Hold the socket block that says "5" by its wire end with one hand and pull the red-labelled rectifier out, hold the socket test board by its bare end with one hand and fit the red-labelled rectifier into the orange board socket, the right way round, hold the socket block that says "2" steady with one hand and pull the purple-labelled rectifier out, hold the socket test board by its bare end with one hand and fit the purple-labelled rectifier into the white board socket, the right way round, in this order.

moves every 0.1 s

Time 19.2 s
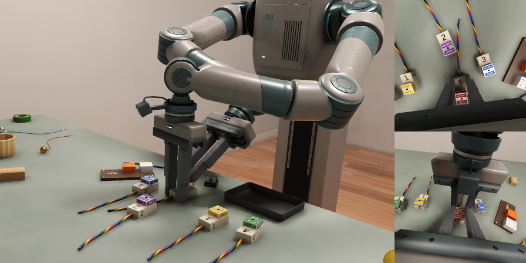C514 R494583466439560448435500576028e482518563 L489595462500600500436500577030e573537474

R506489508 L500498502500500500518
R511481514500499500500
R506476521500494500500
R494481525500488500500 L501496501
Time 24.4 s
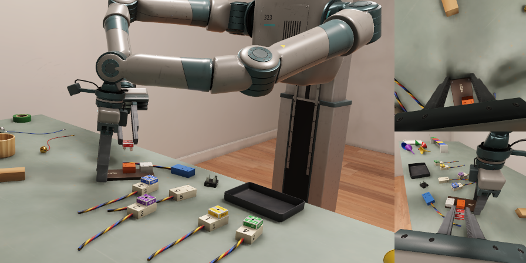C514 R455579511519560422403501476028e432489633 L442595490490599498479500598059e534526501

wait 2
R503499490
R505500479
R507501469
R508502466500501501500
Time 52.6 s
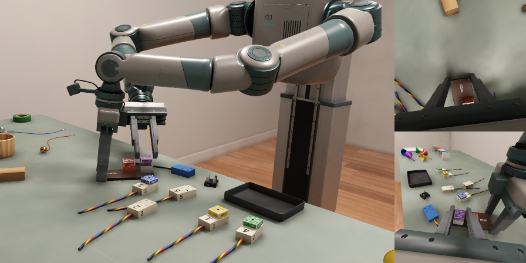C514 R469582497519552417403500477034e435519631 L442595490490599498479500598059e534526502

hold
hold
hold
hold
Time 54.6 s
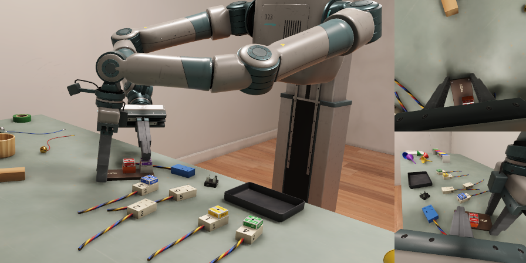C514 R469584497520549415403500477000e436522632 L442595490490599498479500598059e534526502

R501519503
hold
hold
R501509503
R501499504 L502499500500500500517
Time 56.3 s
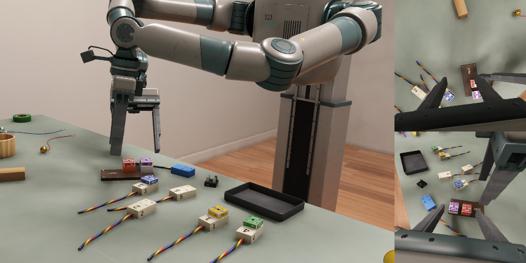C514 R463582502515576437403500478090e437486614 L452575483489599497479500598076e545520487

L545462467
L543464469
L536470473
L529477479
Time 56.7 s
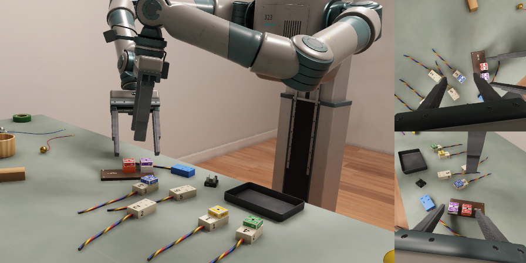C514 R463584501514577438403500477090e437487614 L468562471489599497479500598076e557518476

L518486488e512490489
L509492494
hold
hold
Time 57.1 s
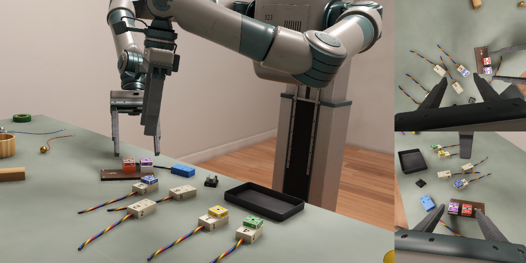C514 R463584501514577438403500478090e437487614 L472559468490599498479500598076e561515473

hold
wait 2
R502499502 L501499502
L500499503
hold
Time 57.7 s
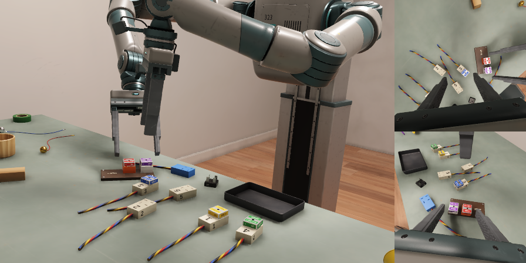C514 R463584501514577438403500478090e437487614 L472559468490599498479500598076e561515473

hold
hold
hold
R502507495499500500500
R503514490
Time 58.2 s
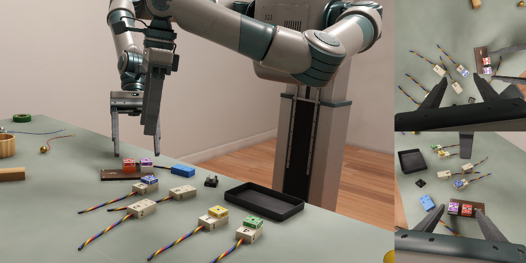C514 R463585500515577438403500478090e437487614 L472558468490599498479500598076e561515473

R504519486
R504518485
R504512489
hold
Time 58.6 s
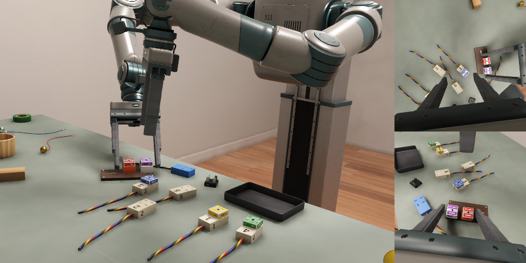C514 R464590495515577437403500477090e439493609 L472559468490599498479500598076e561515473

hold
hold
hold
hold
R502499501500500501460
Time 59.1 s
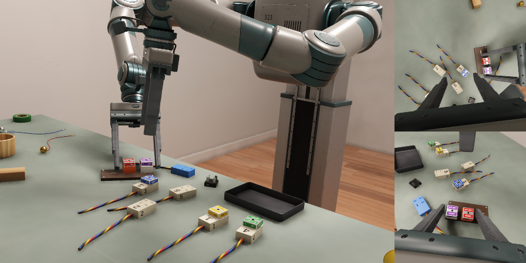C514 R464591495515576437403500478090e439493608 L472559468490599498479500598076e561515473

R502499501500500501460
R502499501500500500460
R502499501500500500490
R501499501500500500490
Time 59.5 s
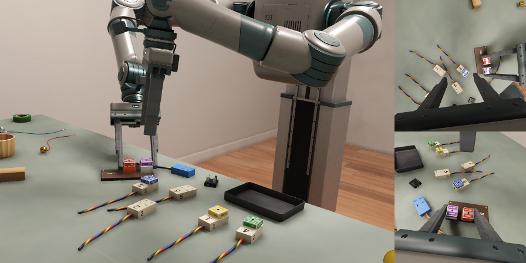C514 R464591495514576437403500478074e439493608 L472559468490599498479500598076e561515473

R501499501500500500490
hold
hold
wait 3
R502486502
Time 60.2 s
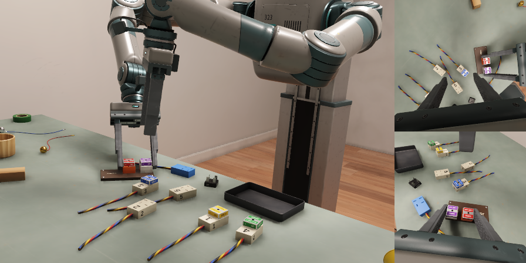C514 R464591495515576437403500477074e439493608 L472559468490599498479500598076e561515473

R501474502500501500500e500482501
R497467501499505501500
R494471502500509500500
R492480502500515500500
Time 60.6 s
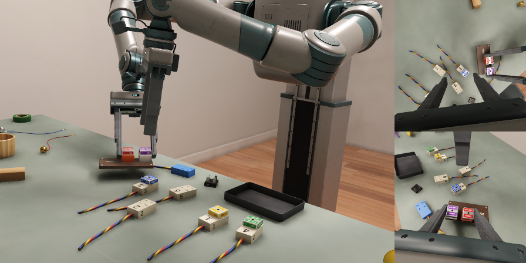C514 R463583495512576437402500480074e439487610 L472559468490599498479500598076e561515473

R490488501500519500500
R489494500499522500500
R489496500499524500500
R488496501499524501500e501521497
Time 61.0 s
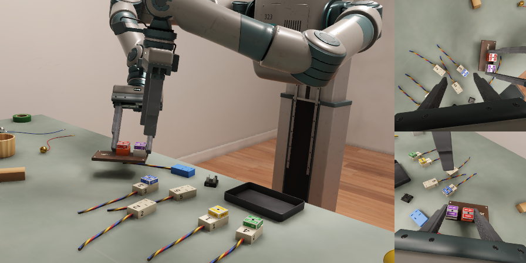C514 R459580495497577436400500505074e437492612 L472559468490599498479500598076e561515473

R488496501499524501500e503516493 Le497501502
R487497502499524501500e504514490
R487497502499524500500e505512488
R487499502499524500500
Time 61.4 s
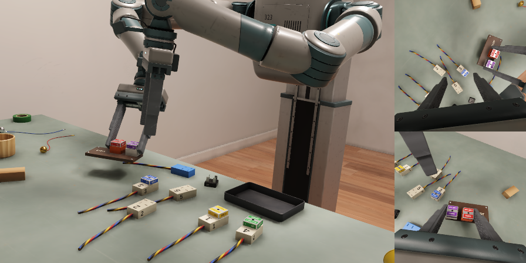C514 R455579495481576438404500529074e438497610 L472558468490599498479500598076e561515473

R488499502500524500500
R487499503500524501500
R488499503500523501500
R488499504500523501500e510507479
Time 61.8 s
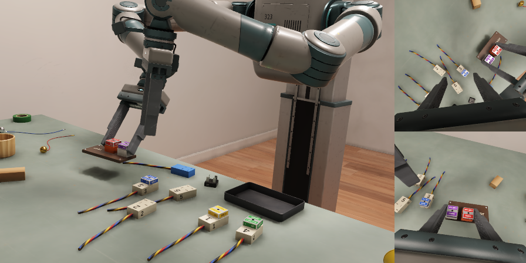C514 R450580496463576447418500557074e441500605 L472559468490599498479500598076e561515473

R488499504500523500500e511506478
R489498504500524500500e512506477
R490499505500524500500e513506476
R491500505500524501500
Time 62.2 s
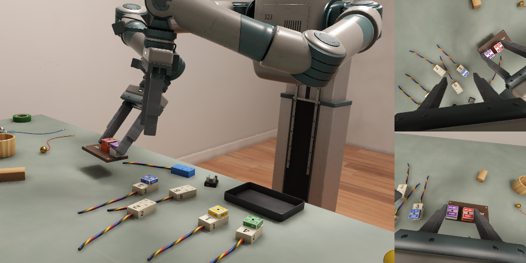C514 R446580497450577459436500577074e445502598 L472559468490599498479500598076e561515473

R492501505500523501500
R493502505500523501500
R493503505500521501500
R493510504500516500500
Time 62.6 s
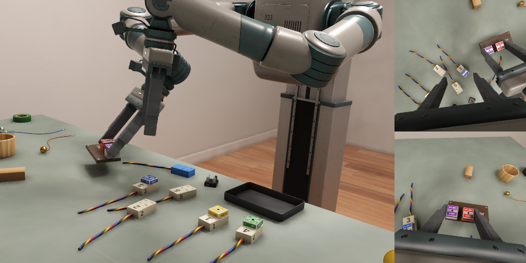C514 R443581498441576474459500591074e450505590 L472559468490599498479500598076e561515473

R493518503
R495525502500504500500
R497526502
R500519501
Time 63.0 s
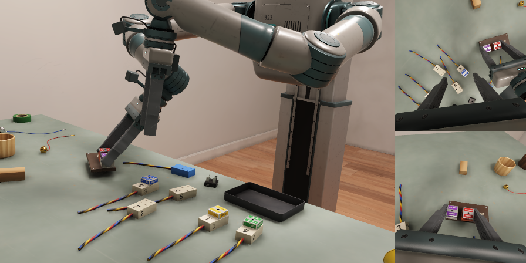C514 R441587498439577479467499594074e452510588 L472559468490599498479500598076e561515473

R501510501499500501515
hold
hold
R500500501500500500500
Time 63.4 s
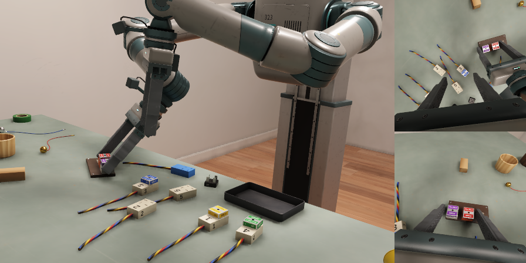C514 R441591498439576478467500594089e453512588 L472559468490599498479500598076e561515473

R500499501
hold
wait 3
R500499501
R499499501
